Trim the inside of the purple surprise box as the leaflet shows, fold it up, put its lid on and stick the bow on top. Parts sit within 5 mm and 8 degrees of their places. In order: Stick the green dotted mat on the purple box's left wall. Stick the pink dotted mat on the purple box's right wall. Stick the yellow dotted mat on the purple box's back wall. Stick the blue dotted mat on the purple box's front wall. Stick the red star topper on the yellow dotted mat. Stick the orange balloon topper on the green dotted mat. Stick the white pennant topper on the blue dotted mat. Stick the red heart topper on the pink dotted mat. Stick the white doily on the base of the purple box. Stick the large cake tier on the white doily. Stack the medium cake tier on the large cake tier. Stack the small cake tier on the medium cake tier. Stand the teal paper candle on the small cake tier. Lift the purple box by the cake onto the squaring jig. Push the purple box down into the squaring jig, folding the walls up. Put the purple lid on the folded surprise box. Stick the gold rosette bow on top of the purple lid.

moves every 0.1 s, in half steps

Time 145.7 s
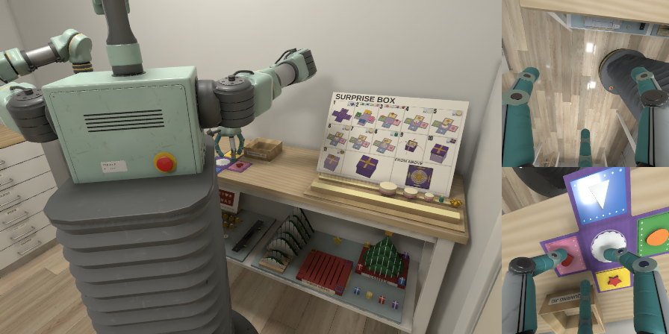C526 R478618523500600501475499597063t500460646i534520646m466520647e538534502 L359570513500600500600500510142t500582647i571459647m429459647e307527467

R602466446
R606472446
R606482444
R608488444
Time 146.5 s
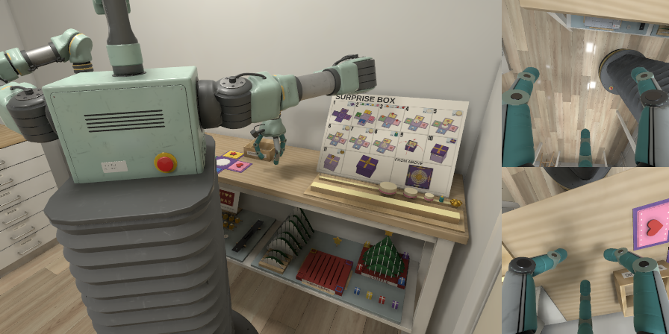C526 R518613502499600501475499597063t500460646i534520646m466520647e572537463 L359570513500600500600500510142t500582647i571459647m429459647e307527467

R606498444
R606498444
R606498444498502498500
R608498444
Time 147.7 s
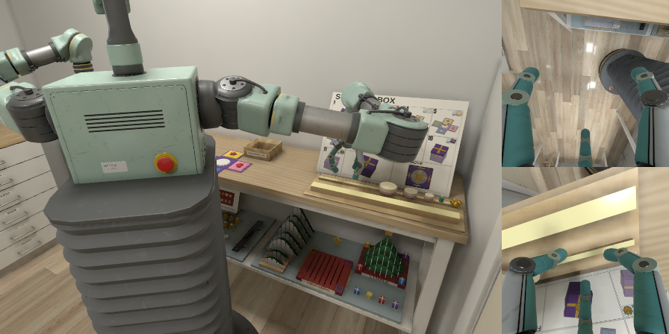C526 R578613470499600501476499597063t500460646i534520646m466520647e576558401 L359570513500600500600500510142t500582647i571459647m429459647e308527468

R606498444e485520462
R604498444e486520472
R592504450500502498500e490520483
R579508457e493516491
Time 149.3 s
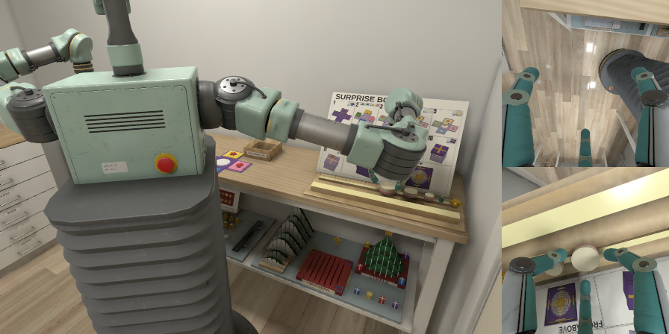C526 R603616457500600500477500597063t500460646i534520646m466520647e572564394 L359570513500600500600500510142t500582647i571459647m429459647e308527468

hold
R498500498
R498504498
R498512498
R498516498
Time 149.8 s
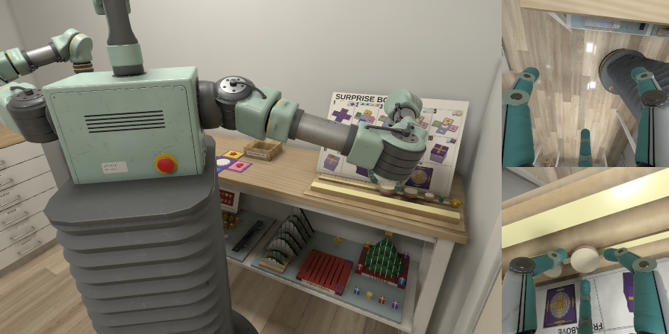C526 R603617457500600500477500597063t500460646i534520646m466520647e572565394 L359570513500600500600500510142t500582647i571459647m429459647e308527468

R498518496
R500516498
R500514498
R500508498e499510504
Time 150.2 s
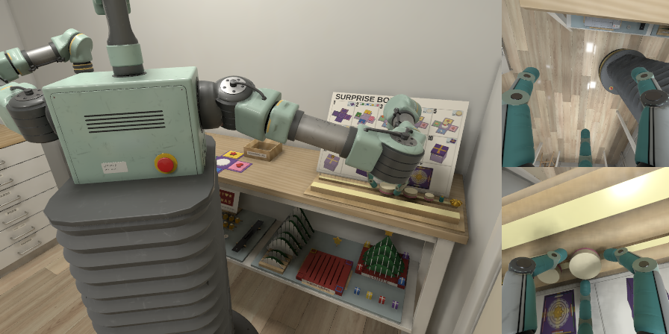C526 R603621457500600500477500597063t500460646i534520646m466520647e572566394 L359570513500600500600500510142t500582647i571459647m429459647e308527468

R498504498e499510504
hold
hold
Rt500503500i497498500m504498500
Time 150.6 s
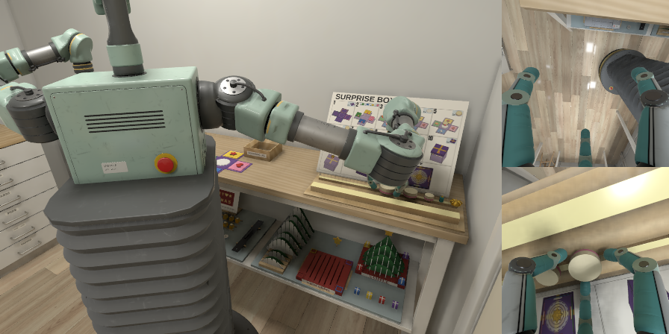C526 R603622457500600500477500597063t500460646i534520646m466520647e571568394 L359570513500600500600500510142t500582647i571459647m429459647e308527468

Rt500504500i496497500
Rt500504500m504498500
Rt500504500i496498500m504497500
Rt500504500i496498500m504497500
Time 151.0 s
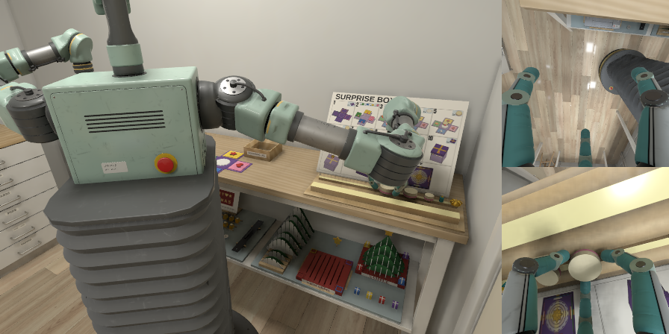C526 R603621457500600500477500597054t500465646i530517646m470517647e571568394 L359570513500600500600500510142t500582647i571459647m429459647e308527468

Rt500504500i496498500m504498500
Rt500504500i496498500m504498500
Rt500504500i496498500m501500500
Rt500501500i498499499m503499499
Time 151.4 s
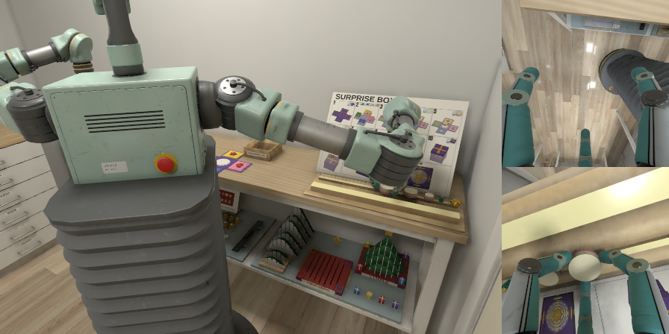C526 R603621457500600500477500597047t500469647i527516647m473516647e571568394 L359570513500600500600500510142t500582647i571459647m429459647e308527468

Rt500504499i494496498m507496498
Rt500507498i491494497m511493496
Ri491494497
Ri491495497m509495497
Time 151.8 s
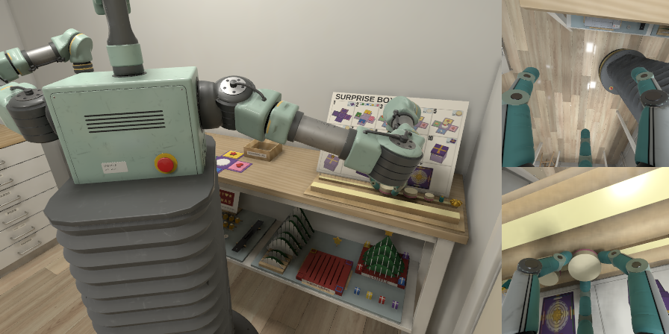C526 R603621457500600500477500597044t500469647i526515646m474515646e571568394 L359570513500600500600500510142t500582647i571459647m429459647e308527468

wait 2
R498486498
R492476501
R473468510
R452470520e509476507
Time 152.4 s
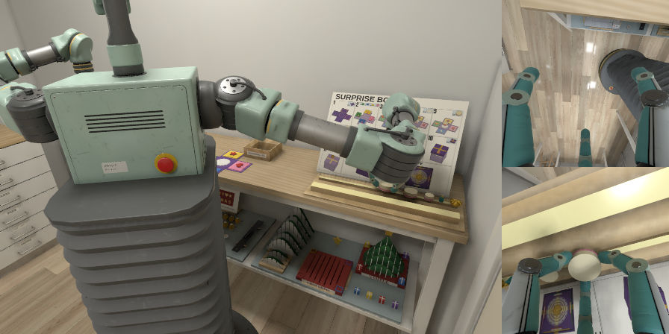C526 R601618458500600500477500597044t500469647i526515646m474515646e572565394 L359570513500600500600500510142t500582647i571459647m429459647e308527468

R426478536e509480511
R405488547e511484519
R392494552e514480530
R390496553e517476540
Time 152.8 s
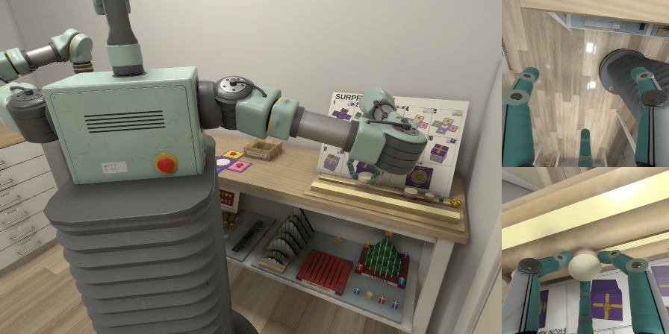C526 R586616466501600500477500597044t500469647i526515646m474515646e574562397 L359570513500600500600500510142t500582647i571459647m429459647e308527468

R390498553e519476554
R390496553e520474564
R390496553500498502500e520472576
R390496553e519468586
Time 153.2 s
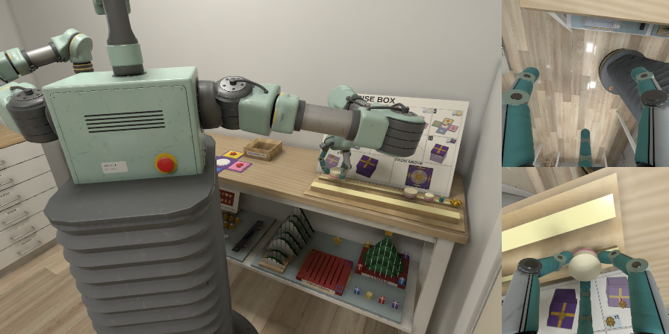C526 R565616477501600500476500597044t500469647i526515646m474515646e577557408 L359570513500600500600500510142t500582647i571459647m429459647e308527468

R390496553e517462597
R388498553e512456609
R390496553
R390496555
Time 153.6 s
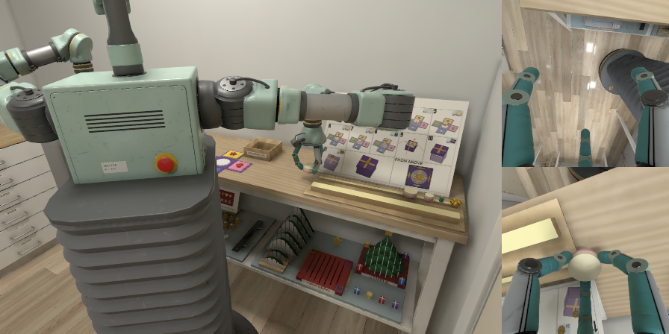C526 R545616488501600500476500597044t500469647i526515646m474515646e580549428 L359570513500600500600500510142t500582647i571459647m429459647e308527468

R390496553t500507497m508494497
R388498553
R390498553
R390496553
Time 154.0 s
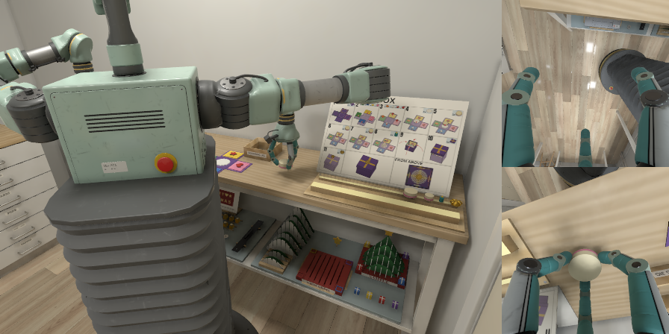C526 R524616498501600500476500597044t500469646i526515646m474514646e576540454 L359570513500600500600500510142t500582647i571459647m429459647e308527468

R390496553
R390496553
R390496553
R390496555
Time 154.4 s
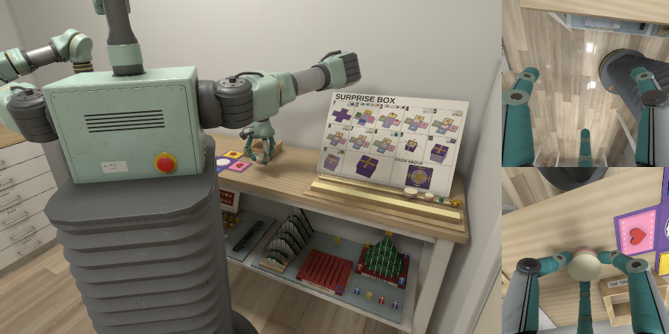C526 R503616509500600500476500597044t500469646i526515646m474514646e563534479 L359570513500600500600500510142t500582647i571459647m429459647e308527467

R390496555
R390498555
R392502552500498502500
R394506550
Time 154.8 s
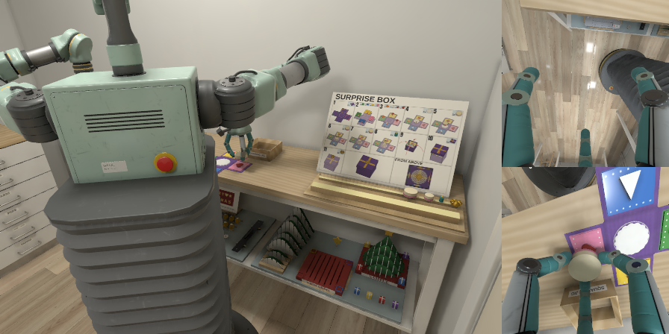C526 R483616520500600499476501597044t500469646i526515646m474514646e544532497 L359570513500600500600500510142t500582647i571459647m429459647e308527467

R403512545
R418518539
R443518528
R466514517
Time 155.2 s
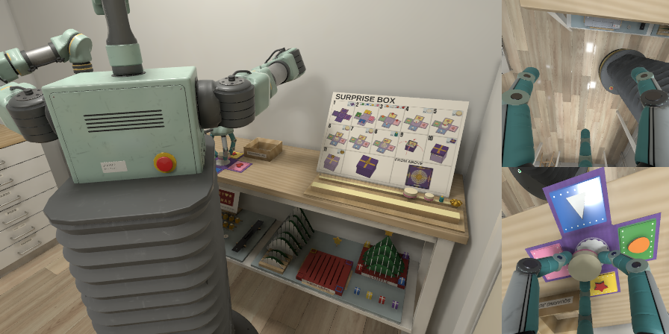C526 R467619528500600499475501597044t500469646i526515646m474514646e529534507 L359571513500600500600500510142t500582647i571459647m429459647e307527467

R485506506
hold
hold
hold
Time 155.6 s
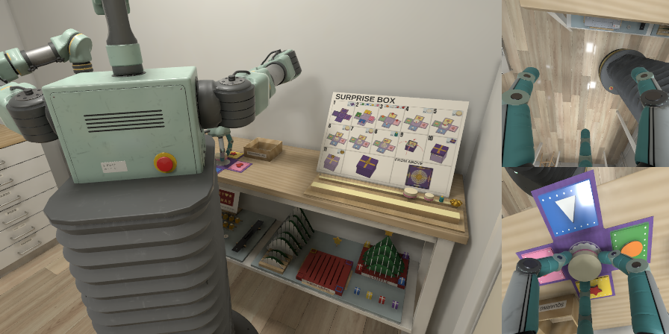C526 R465620529500600500475500597044t500469646i526515646m474514646e527535508 L359570512500600500600500510142t500582647i571459647m429459647e307527467

hold
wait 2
R504500498
hold
hold
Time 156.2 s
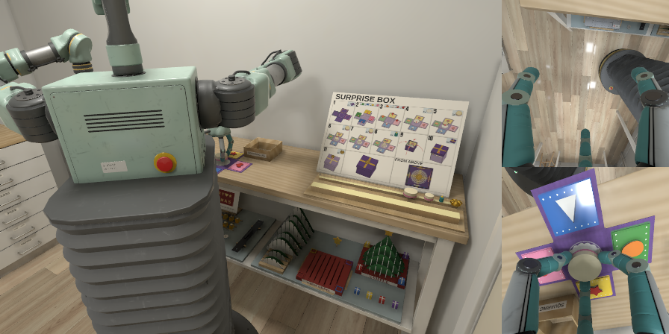C526 R465621529500600500475500597044t500469646i526515646m474514646e527535508 L359570513500600500600500510142t500582647i571459647m429459647e307527467

hold
R502500500
R502504500
R502510500
R502514500
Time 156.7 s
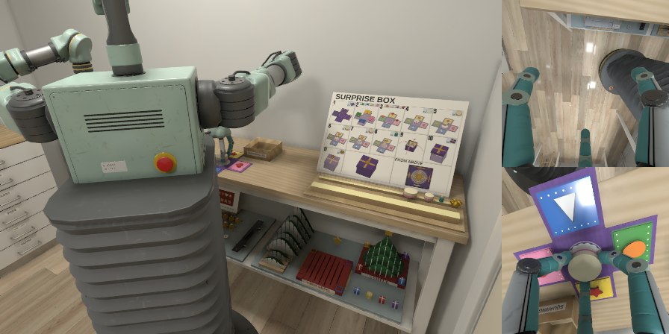C526 R465622529500600500475500597044t500469646i526515646m474514646e527536508 L359570513500600500600500510142t500582647i571459647m429459647e307527467

R502514498
R502512498502500500500
R500510498
R500508498
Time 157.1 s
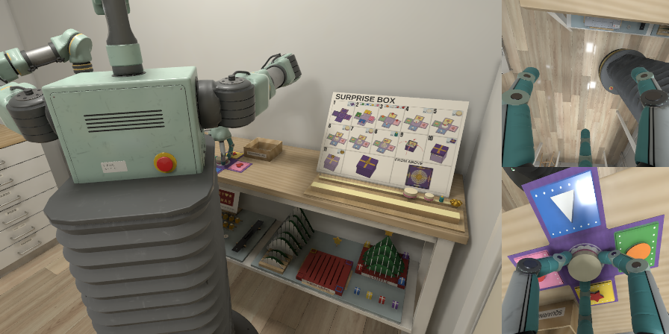C526 R465625529500600500475500597044t500469646i526515646m474514646e527538508 L359570513500600500600500510142t500582647i571459647m429459647e307527467

hold
R502504498
Ri492494497m509496497
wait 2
R502500498
R502498498
R502496498
R502494498t500506499i494496498m506497498
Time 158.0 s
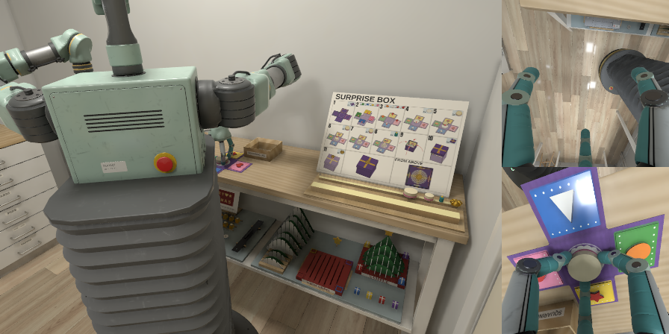C526 R465625529500600500475500597044t500469646i526514646m474514646e527538508 L359571513500600500600500510142t500582647i571459647m429459647e308527467

Rt500502500i498499500m502499500
R502494498t500499500i500501500m499500500
Rt500498500i502501500m498501500
Rt500497500i503501500m497501500
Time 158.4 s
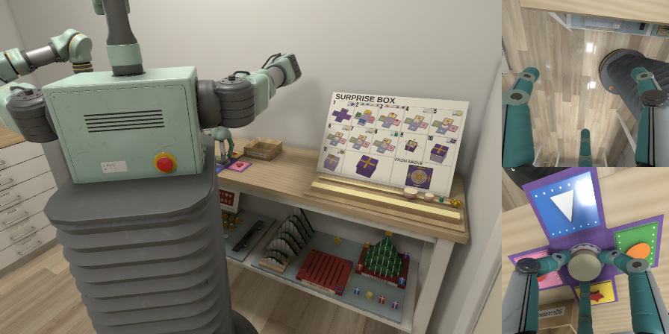C526 R465624529500600500475500597047t500467646i527515647m473515647e527537508 L359570513500600500600500510142t500582647i571459647m429459647e307527467

Rt500497500i503501500m497502500
Ri503502500m497502500
Ri503502500m497502500
Rt500499500i502502500
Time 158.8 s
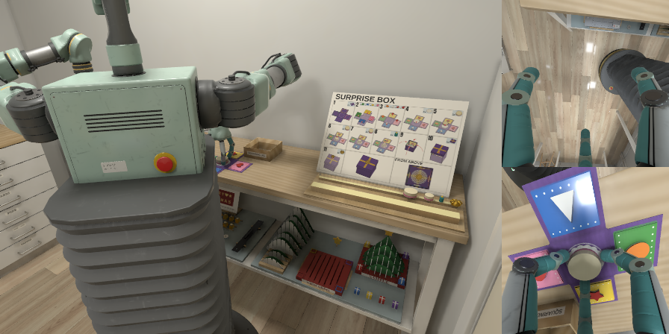C526 R465624529500600500475500597055t500464646i531517647m469517647e527537508 L359570513500600500600500510142t500582647i571459647m429459647e307527467

Rm499501500
Rt500499500i501501500
Rm500501500
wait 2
R502488498
R501476496t500504500i496498500m503498500
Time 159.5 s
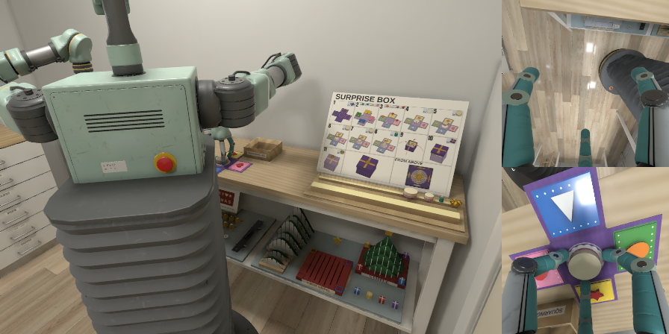C526 R465623529500600500475500597058t500463646i532518647m468518647e527537508 L359570513500600500600500510142t500582647i571459647m429459647e307527467

R509462493t500502499i496498499m503498499
R519454488t500506499i492495498m508495498
R543450476t500501500i499499500m501499500
R568454465500502498500t500503500i496498499m504498499
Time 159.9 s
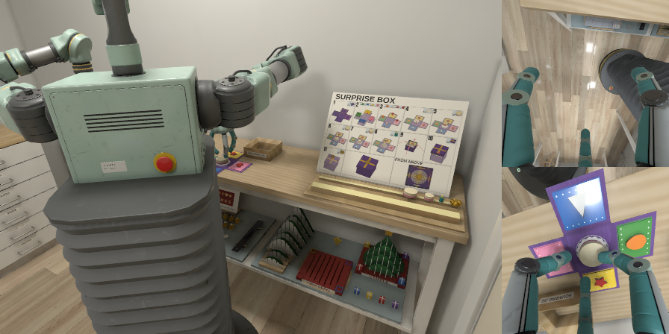C526 R470615526500600501475499597047t500468646i527515646m473515646e531532506 L359571513500600500600500510142t500582647i571459647m429459647e307527467

R591468454t500499501i502501501m498501501
R604484446498504500500i502501501
R609496441
R609498441
